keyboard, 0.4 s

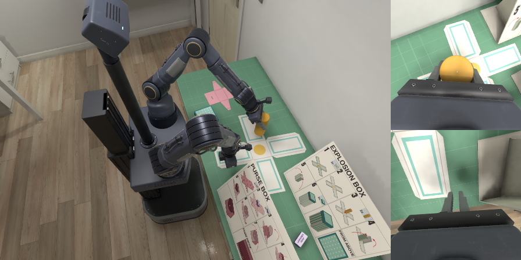R 93 1071 467, 1 100 -5, 18 -5 -98, 14. L 290 1016 668, 56 82 -14, -24 0 -97, 55. Base. Camera 1154, -5 85 53, 100 6 0

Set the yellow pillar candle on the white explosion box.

L> a3 f10 s72 e7 x10
